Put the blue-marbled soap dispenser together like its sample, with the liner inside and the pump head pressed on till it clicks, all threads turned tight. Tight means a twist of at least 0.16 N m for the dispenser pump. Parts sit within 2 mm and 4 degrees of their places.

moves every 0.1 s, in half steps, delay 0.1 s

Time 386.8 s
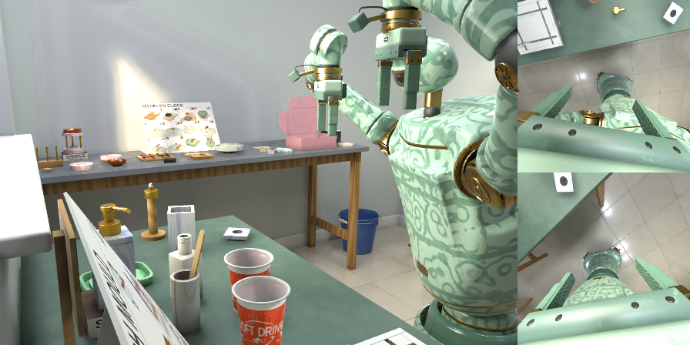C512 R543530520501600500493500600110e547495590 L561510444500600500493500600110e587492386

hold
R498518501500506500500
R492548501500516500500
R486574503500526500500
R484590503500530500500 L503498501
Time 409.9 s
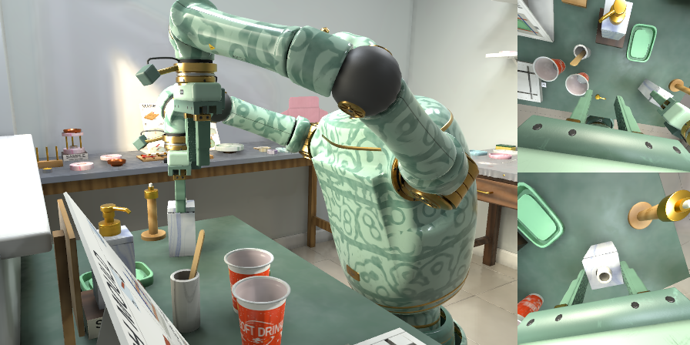C512 R457566473499600500483500599057e469514545 L473532425500600499455500590040e535499393

hold
hold
R501500502500500500517
hold
hold
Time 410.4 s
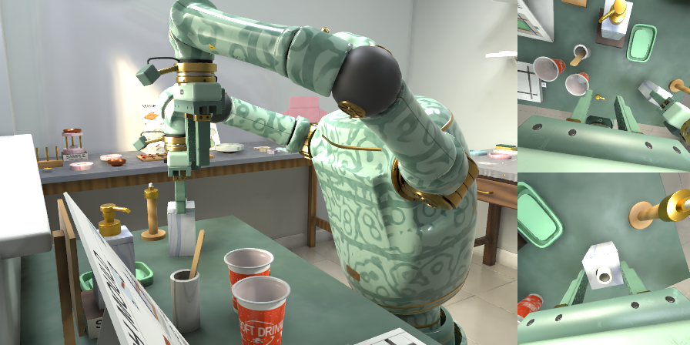C512 R457567473499600500483500599074e469514545 L473532425500600499455500590040e535499393

R502498499
R502482499
R502452499
R491430512500506500500
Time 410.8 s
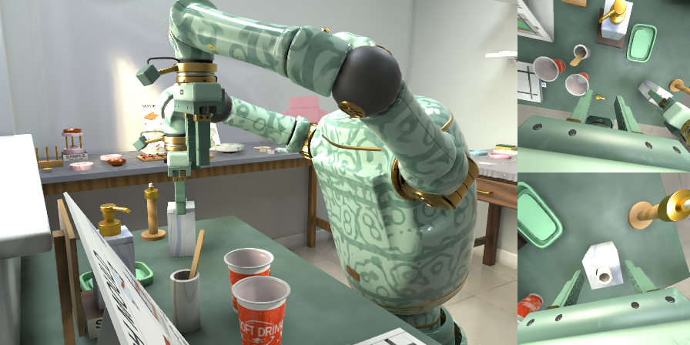C512 R457564473500600500484500599074e470512544 L473532425500600499455500590040e535499393

R475424532500516500500
R455436552500522500484
R443454567500526500500
R439468573500528500500
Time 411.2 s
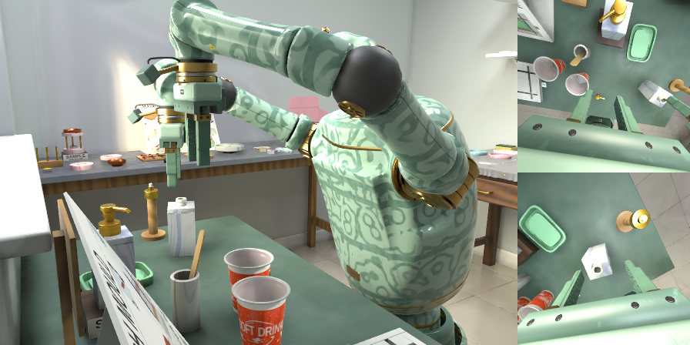C512 R450550480500600500495500600058e472505550 L473532425500600499455500590040e535499393

R437478573500526500500
R445494566500522500500
R456512554500520500500
R472526535503516501500
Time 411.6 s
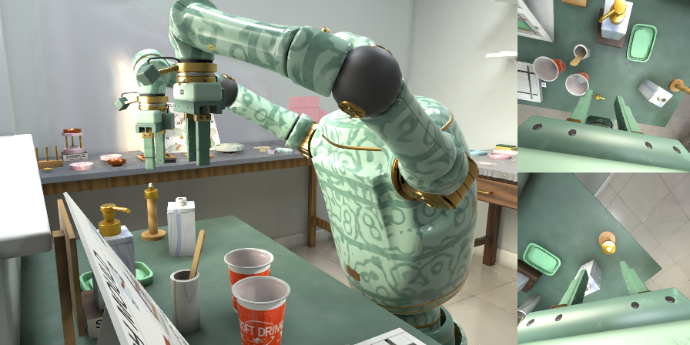C512 R437547495500600500514500599058e472505558 L473532425500600499455500590040e535499393

R488532515
R499526503
R502512499
hold
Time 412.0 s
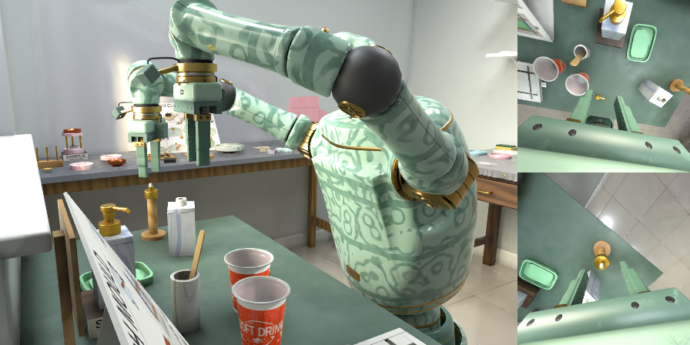C512 R434553498500600501519499598058e471508559 L473532425500600499455500590040e535499393

hold
hold
hold
R502508495
R506518492e492520503
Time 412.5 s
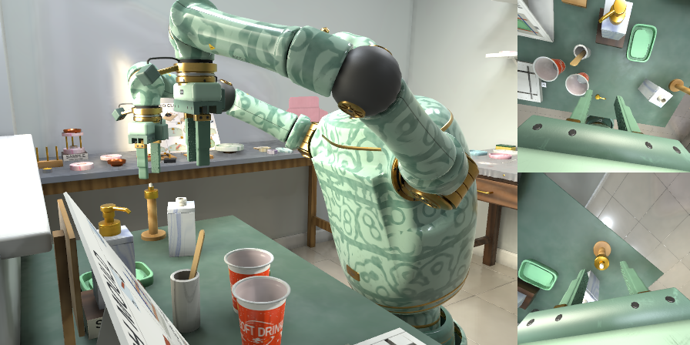C512 R434554497500600501519499598058e471508559 L473532425500600499455500590040e535499393

R504528494e491524505
R502532499
R502532499
R502528499
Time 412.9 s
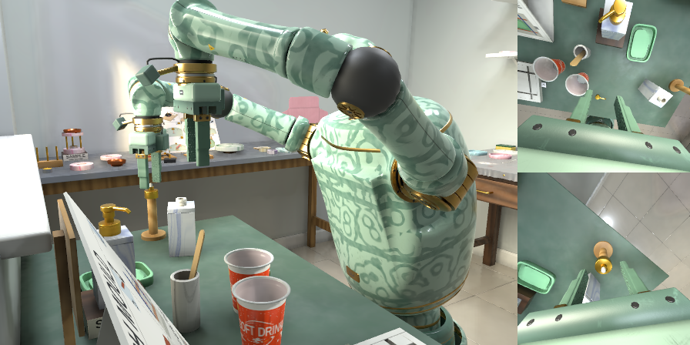C512 R434560496500600501519499598058e469513560 L473532425500600499455500590040e535499393

R502524499
R503522501
R501514502
R500508500
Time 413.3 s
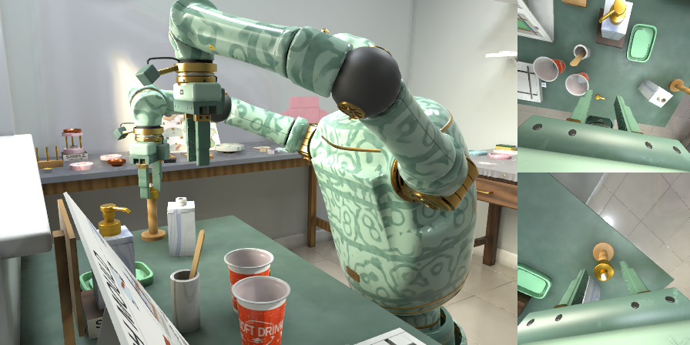C512 R434565496500600501519499598058e468515561 L473532425500600499455500590040e535499393

hold
hold
R503498501498500501460
R503498501498500501460
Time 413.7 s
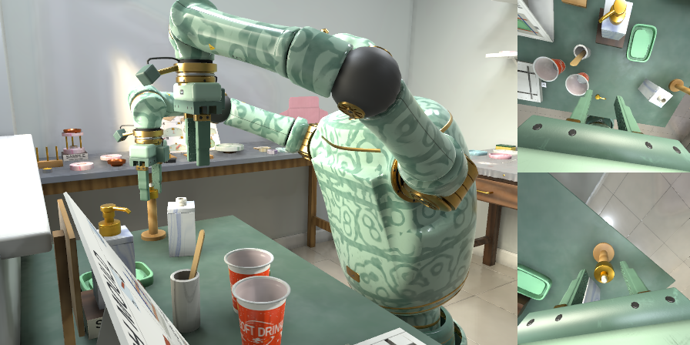C512 R434566496500600500519500598053e468516561 L473532425500600499455500590040e535499393

R503498501500500500460
R500498500500500500490
R500498500500500500490
R503500501500500500490
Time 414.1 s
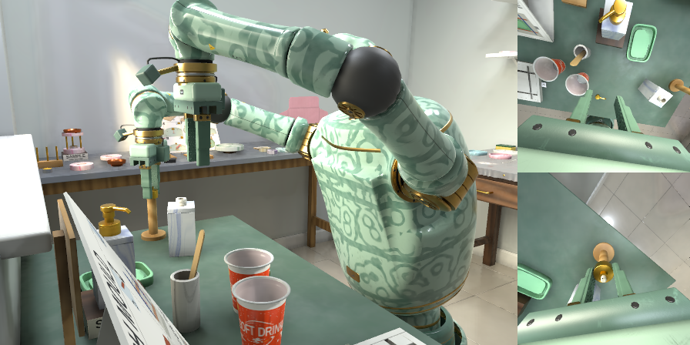C512 R434566496500600500519500598032e468516561 L473532425500600499455500590040e535499393

hold
hold
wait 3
R500478500 L502516523496504512540
R500454500 L506534547492506524540e496532476
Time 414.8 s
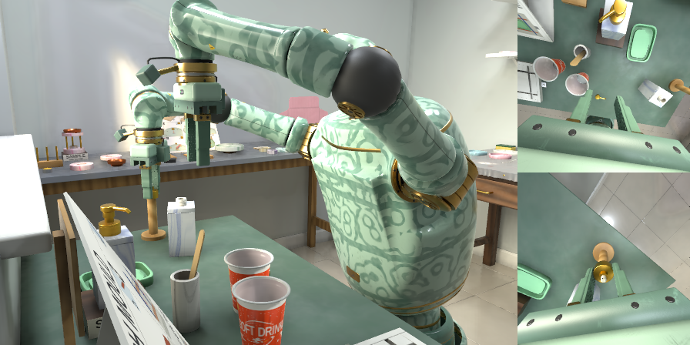C512 R434564496500600500519500598032e468515561 L473533426496600498456500590046e535500392

R503428501 L508544559492508531538
R503410501 L508546563492510532500
R500398500 L506548566491510533500
R503396497 L506548566491510533500
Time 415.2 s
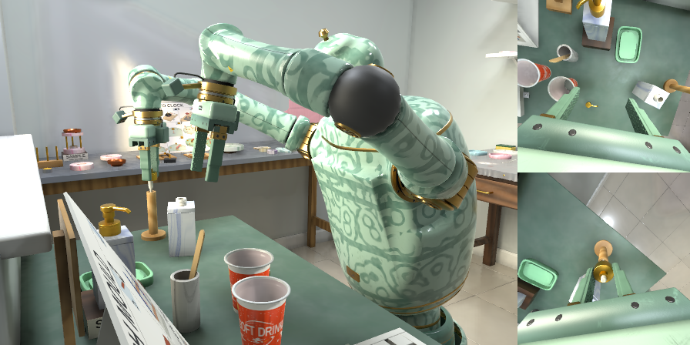C512 R434547496500600500519500598032e472505557 L474543440473596491463498593084e532507389

R515404484500498500500 L506548566491510533500
R531420468500496500500 L506546564491510533500
R550444448501492502500 L506546564492510532500
R563464433500492500500 L504548564492508532500
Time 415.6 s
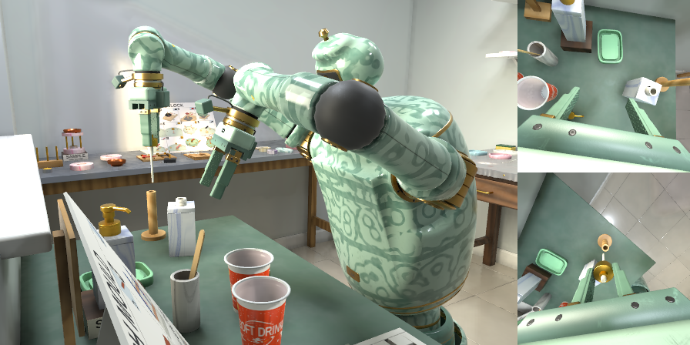C512 R439531492500600500517500599032e478496549 L475552452452587487469497595084e527511392

R567480427500492500500 L502548565491508533500
R564494430500492500500 L501548563491510533500
R554510443500494500500 L497550563491510533500
R541524456500494500500 L492550560492510531500e466484582
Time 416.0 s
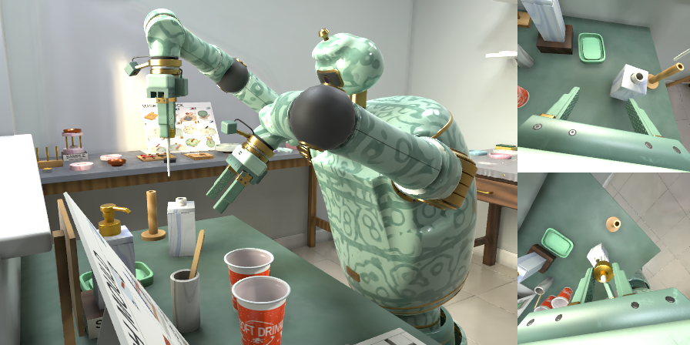C512 R453528477500600501510499599032e481494540 L475563465432572485476498597084e518511405

R522532477 L484548550491510529500e477472585
R508532493 L477542536492508526500e486472579
R502520499 L473532518494506519500e492480556
L472522504497502510500e497490533
